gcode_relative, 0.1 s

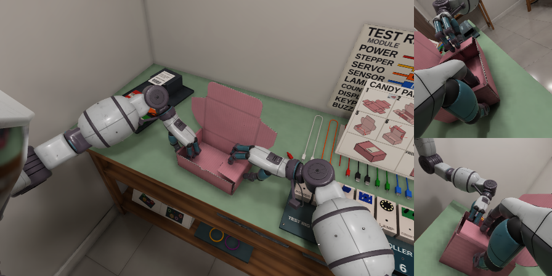R 656 -33 883, 8 59 -81, 12 80 59, 52, tips 21 22 153, 30 94 154, 6 94 154. L 655 193 822, -1 -1 -100, 1 100 -1, 4, tips 22 -48 151, 29 -71 154, 6 -74 153. Base. Camera 151 -163 1558, 62 31 -72, 46 -89 1

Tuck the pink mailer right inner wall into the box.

T1 G91 G1 X-1.9 Y2.3 Z-3.8 A-2.7 B0.4 C0.0 S51.4
T2 G91 G1 X0.0 Y0.0 Z0.0 A0.0 B0.0 C0.0 S0.0
